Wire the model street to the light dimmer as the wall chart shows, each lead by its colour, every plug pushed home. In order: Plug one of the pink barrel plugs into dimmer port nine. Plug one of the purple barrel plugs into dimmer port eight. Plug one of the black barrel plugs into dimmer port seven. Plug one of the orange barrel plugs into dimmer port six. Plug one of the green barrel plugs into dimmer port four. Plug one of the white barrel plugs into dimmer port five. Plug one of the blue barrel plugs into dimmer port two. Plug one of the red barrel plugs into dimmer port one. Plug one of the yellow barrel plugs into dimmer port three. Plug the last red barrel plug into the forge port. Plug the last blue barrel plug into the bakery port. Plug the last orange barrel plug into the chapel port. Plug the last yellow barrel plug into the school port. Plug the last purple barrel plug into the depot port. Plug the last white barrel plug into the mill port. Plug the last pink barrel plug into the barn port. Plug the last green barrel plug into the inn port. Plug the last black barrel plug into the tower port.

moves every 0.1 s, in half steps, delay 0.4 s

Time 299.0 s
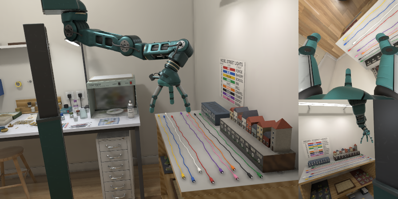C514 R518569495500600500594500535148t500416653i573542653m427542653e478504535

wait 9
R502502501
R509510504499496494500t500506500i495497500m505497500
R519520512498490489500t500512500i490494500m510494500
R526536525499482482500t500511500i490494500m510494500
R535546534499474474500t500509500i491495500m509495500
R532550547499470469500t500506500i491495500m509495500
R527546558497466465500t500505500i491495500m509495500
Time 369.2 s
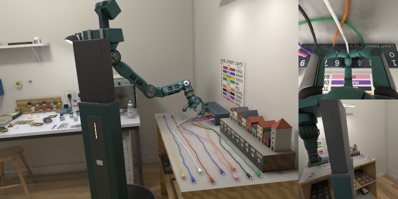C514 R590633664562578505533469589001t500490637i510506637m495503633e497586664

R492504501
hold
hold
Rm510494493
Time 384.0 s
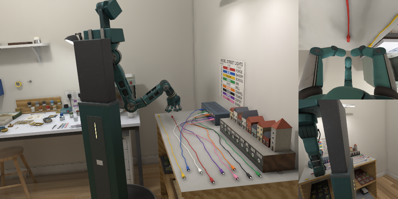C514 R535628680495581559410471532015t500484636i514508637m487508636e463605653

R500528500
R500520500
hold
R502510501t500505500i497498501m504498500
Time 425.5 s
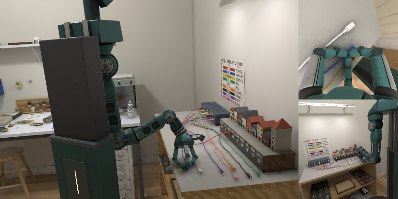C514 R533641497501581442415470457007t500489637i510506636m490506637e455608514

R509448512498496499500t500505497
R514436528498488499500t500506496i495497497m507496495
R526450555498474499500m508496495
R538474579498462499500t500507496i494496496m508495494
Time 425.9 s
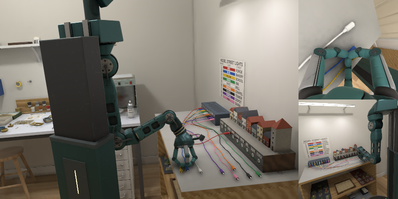C514 R533641497501581442415470457002t500490636i506504634m490506636e455608514

R546488592498456499500t500507495
R546492592500456500500t500508494i492496494m510494492
R546492592500454500500t500509494i492495494m511494492
R547492591501454498500i491495493m511493491
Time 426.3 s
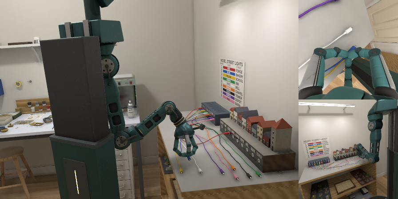C514 R537630503508581441419471449002t500491636i506503634m490506636e461608516

R545494589501456498500t500510493m512493490
R544496588501456498500i490494492m513493490
R545496589500454497500
R547498591500454497500
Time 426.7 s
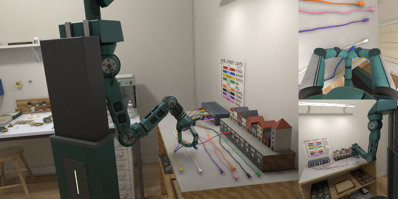C514 R547628524527580446441470425001t500491637i506503634m491505636e467607520

R547500591500456500500
R545500589500456500500
R545502589501454498500
R547504591501454498500
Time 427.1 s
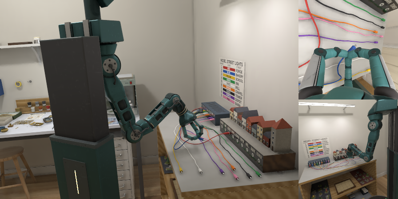C514 R557626544545579458468470410001t500491637i505503635m491505637e474605525

R546504588500454500500
R546504588500456500500
R546506588501456498500
R548508582501458498500
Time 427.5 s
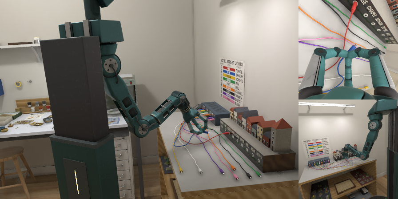C514 R567627564556578474499469405001t500491637i505503635m491505637e482601531

R549514562500468500500
R550520540500480500500
R542522517501490498500
R533518503
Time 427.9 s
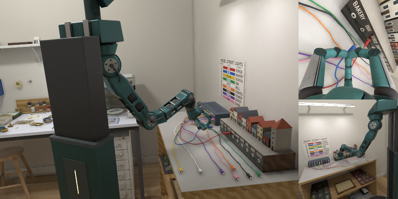C514 R576628581562578491527469409001t500491637i505503635m491505637e493594538

R518510499
Rt500510493i491495493m511494491
Rt500508495i493496495m509495493
R500502497
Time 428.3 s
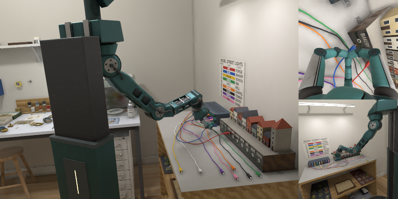C514 R588632594563578504545468417001t500491637i505503635m491505637e503585544

hold
R504500498
R510500497500502500500
R514500498
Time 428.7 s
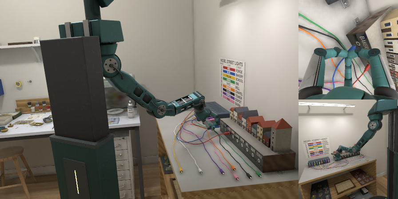C514 R590633594563577505545468416001t500491637i505503635m491505637e505583544

R513500500
R514498501
R518498503
R523496502t500510493i492495493m511494491
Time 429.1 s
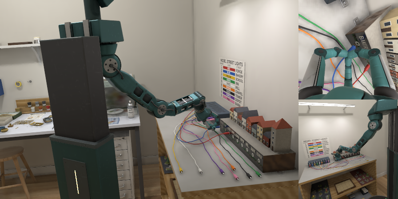C514 R591633594563577504544468416001t500491637i505503635m491505637e505583544

R529494502i491495493m512493490
R526496499t500511492i490494492m513492489
hold
R508500496
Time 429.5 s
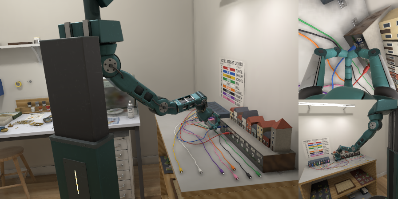C514 R593633594563578504545469416001t500491637i505503635m491505637e508580545

R500500497501502498500
R495502496
R491502498
Rt500509494i493496495m510494492
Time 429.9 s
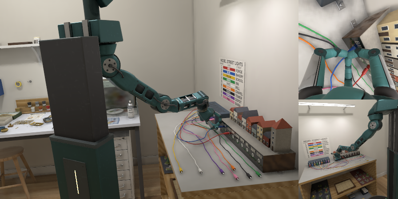C514 R595633595562578504545469416001t500490637i505503634m491505637e510577546

hold
Rt500510493i491495493m511494490
Rt500511492i490494492m513493489
Ri489494491
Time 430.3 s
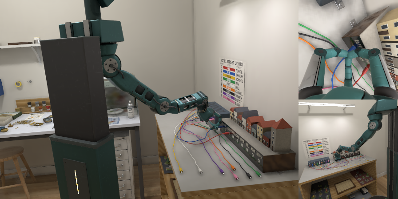C514 R595633594563578504544469416001t500490637i505503634m491505637e508580545

Rt500507494i493496495m509495492
Rt500500497i502501499m502499496
Rt500495499i507504501m496502499
Rt500494500i508505502m495503500
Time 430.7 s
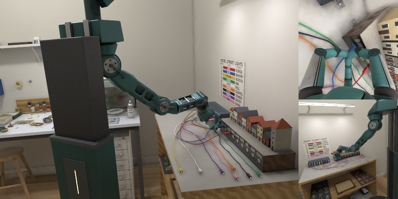C514 R595633594563578504544469416001t500491637i505503635m491505637e508580545

Rm495503501
hold
Rm499500500
R500498500
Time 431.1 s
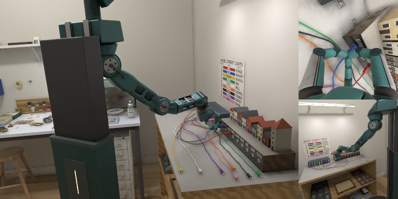C514 R594634594563578504544469416003t500490636i507504634m491505636e508580545

R496484499
R489470494500502500500
R486466472500512500500
R483470442499526502500
R487480415500538500500
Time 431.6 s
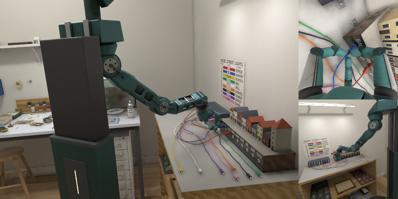C514 R594633594563578504544469416015t500484637i513508637m486508637e508580545

R488492400502544501500
R488500393500546503500
R490500394499548502500
R491500396500548500500
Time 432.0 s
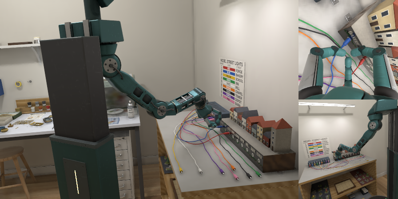C514 R592628590563578500539469413015t500484637i513508637m486508637e504585542

R490500394502548501500
R488500396500546503500
R490502394499546502500
R490502394500546500500
